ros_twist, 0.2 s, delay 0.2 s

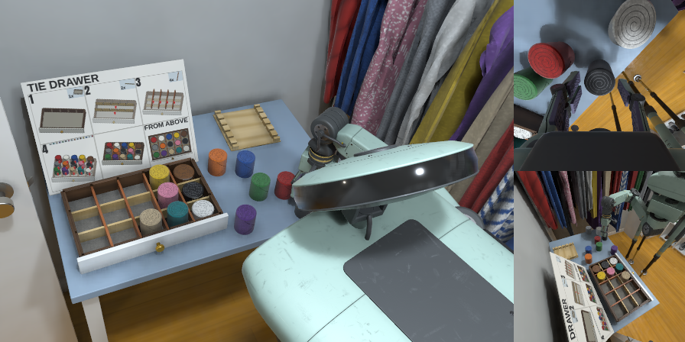R 455 -274 81, 0 0 -100, -91 -41 0, 62. Base. Camera -74 469 1056, 49 -50 -72, -61 -78 12

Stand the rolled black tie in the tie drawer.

twist: {linear: {x: 0.000, y: 0.001, z: -0.004}, angular: {x: 0.00, y: 0.00, z: 0.00}}
gripper: {position: 0.062}
cmd_vel: {linear: {x: 0.000, y: 0.000}, angular: {z: 0.00}}
